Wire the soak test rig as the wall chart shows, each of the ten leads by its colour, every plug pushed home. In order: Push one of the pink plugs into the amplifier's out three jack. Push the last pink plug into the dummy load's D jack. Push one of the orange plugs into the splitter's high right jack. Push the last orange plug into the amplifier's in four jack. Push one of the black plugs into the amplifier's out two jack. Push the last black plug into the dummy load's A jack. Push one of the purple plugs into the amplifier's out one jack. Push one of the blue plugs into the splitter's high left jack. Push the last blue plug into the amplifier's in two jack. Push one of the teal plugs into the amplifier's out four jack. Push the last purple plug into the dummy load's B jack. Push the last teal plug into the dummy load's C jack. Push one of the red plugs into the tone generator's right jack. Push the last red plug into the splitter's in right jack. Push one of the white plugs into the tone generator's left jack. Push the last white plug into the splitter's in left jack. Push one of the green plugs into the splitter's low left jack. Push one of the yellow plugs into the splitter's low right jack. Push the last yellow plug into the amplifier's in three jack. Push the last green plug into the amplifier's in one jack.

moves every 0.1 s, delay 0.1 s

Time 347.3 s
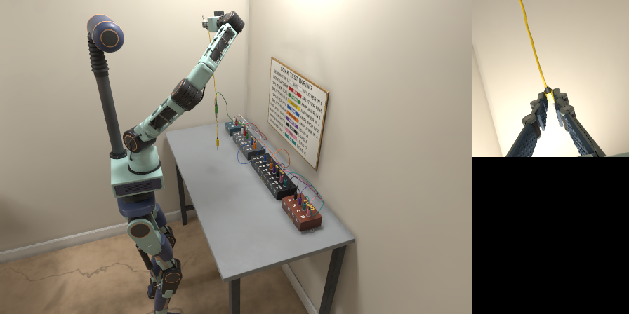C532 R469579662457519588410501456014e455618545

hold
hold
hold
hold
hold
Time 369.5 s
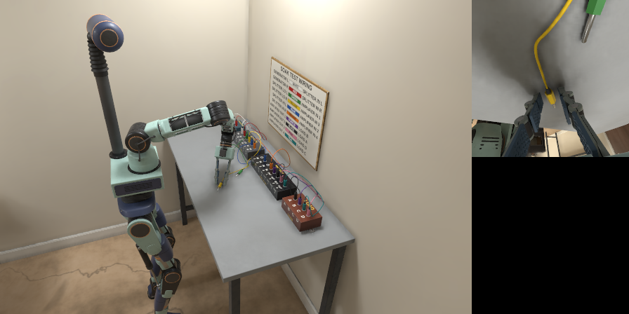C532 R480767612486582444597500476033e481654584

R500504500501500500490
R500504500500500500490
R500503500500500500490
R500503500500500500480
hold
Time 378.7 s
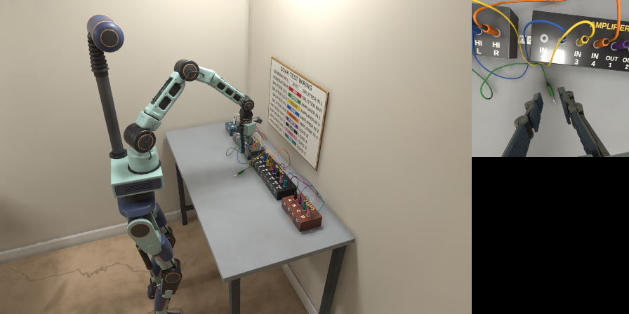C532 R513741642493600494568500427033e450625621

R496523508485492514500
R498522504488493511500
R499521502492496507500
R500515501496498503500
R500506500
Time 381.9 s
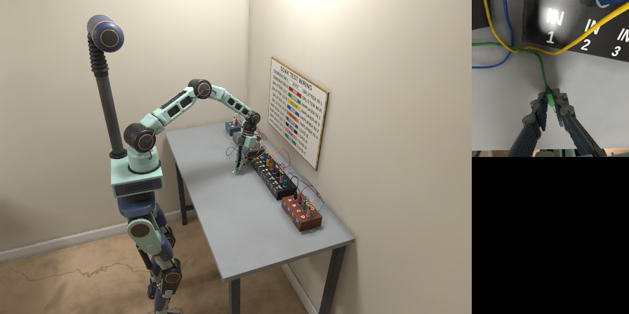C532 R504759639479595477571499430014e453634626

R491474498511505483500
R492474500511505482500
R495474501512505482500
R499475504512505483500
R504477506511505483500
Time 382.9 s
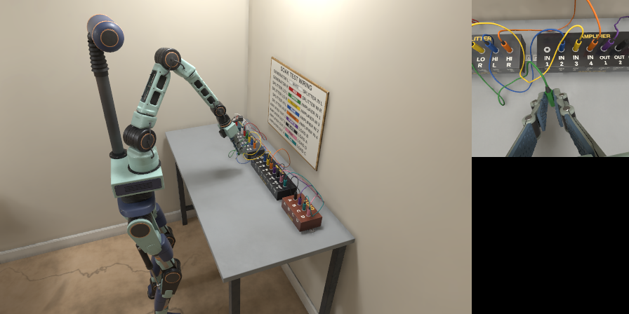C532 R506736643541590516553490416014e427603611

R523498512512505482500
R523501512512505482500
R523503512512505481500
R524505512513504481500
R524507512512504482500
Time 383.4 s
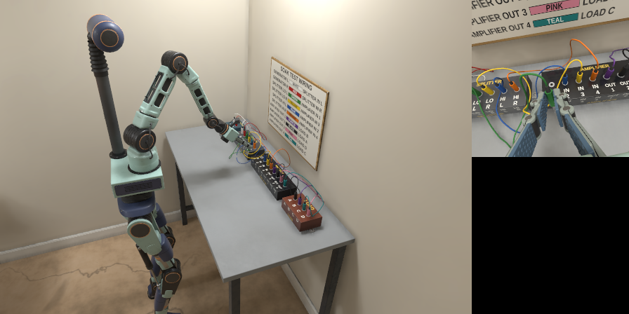C532 R519735650573562528540494409014e439612616

R523509511511504484500
R522510510509504487500
R521510508505502492500
R519510507
R512507504
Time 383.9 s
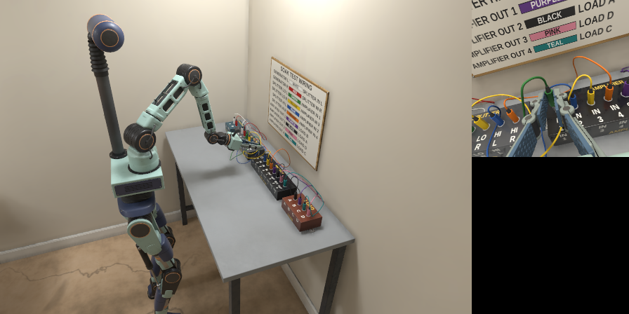C532 R532740655587539531534499406014e449629626

R504502501
hold
hold
R500503500501500500500
R501506499
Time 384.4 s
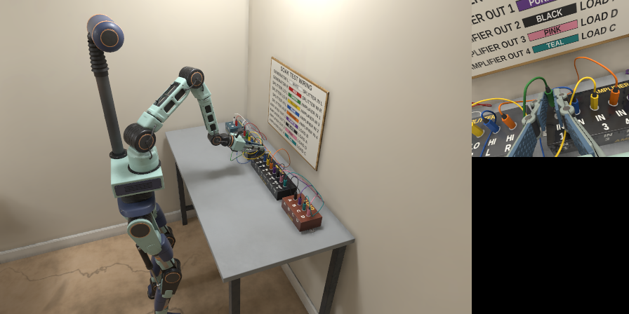C532 R534741656586539531534499406014e450629626

R501508499
R500509500
R500511500
R499514500
R499519501
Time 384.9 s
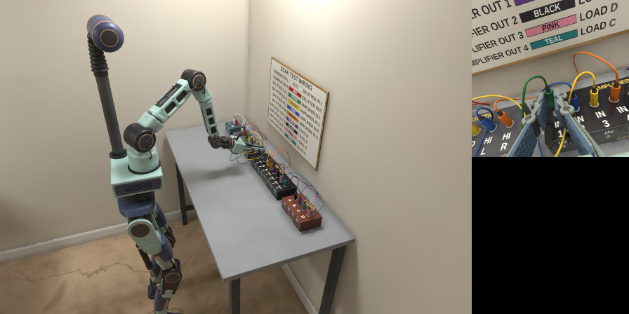C532 R534746655587539532534500406014e452634627

R499517501
R499518501
R499521501
R499521501
R499517501
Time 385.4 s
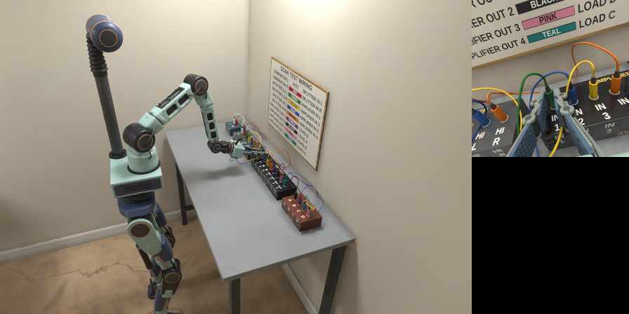C532 R534752655588536532534500406014e455641630

hold
hold
R500507501
R500502502499500504516
R500501502
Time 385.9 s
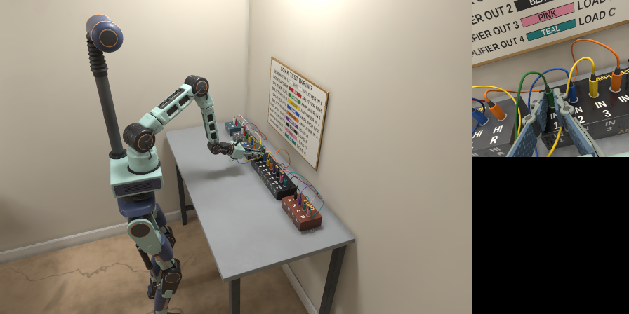C532 R534752655587537532534500406014e454640629

hold
hold
R498498498
R487492495
R475484491
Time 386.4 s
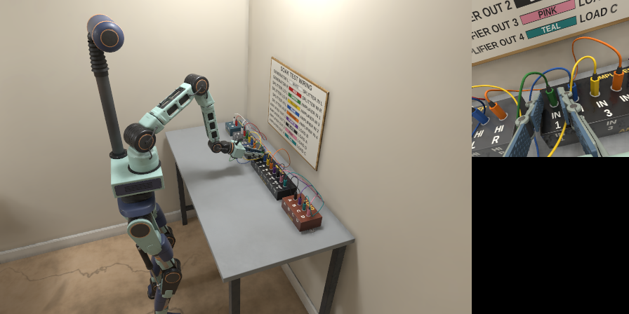C532 R533752655587539531534500406030e453637629

R463476490500501500500
R454473491500502501500
R448472496499503501500
R445474503499504501500
R445478511499504501500
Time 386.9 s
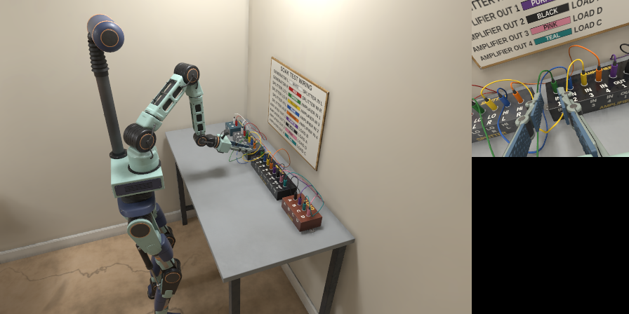C532 R509738652587541529531500405030e438620628

R444481519499504501500
R445484524500505501500
R446487527500505501500
R450488526499504501500
R455489524499503501500
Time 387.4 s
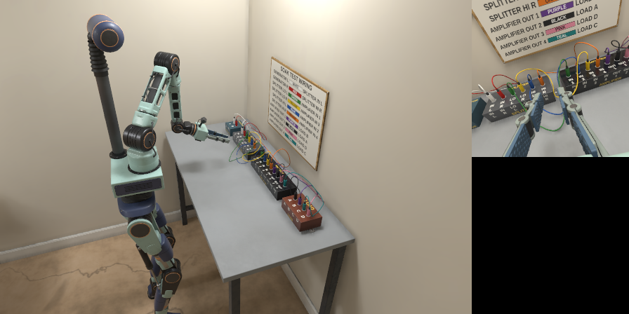C532 R480729664588543522524500403030e417612630

R465492519500502501500
R474494514500502501500
R486497508
R495499503
hold
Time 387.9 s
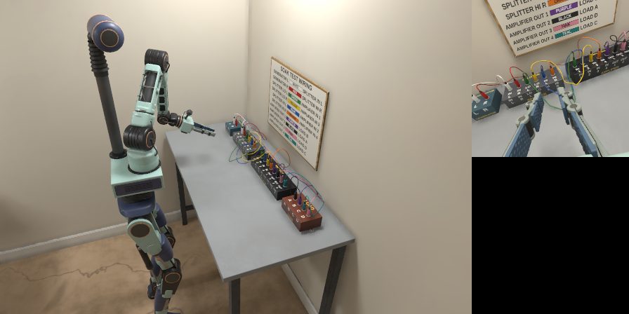C532 R466725671588544519521500402030e411611631

hold
hold
hold
hold
hold
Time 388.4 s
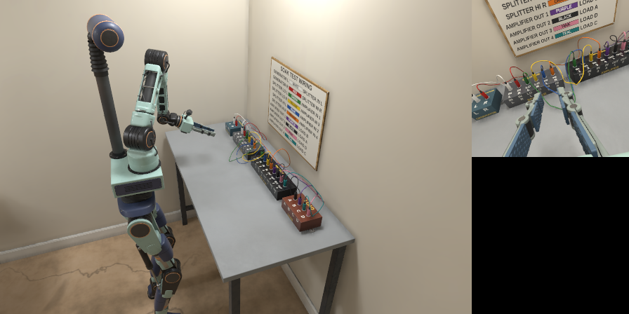C532 R466725671588544519521500402030e411611631

hold
hold
hold
hold
hold
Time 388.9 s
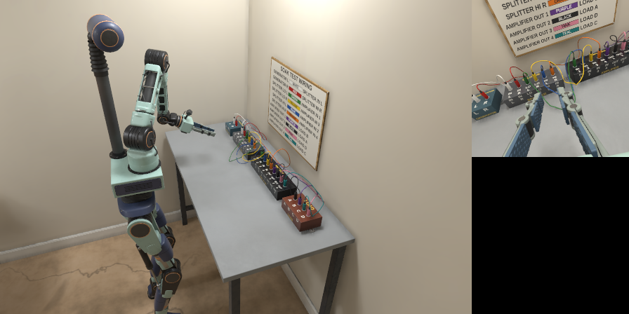C532 R466725671588544519521500402030e411611631

done
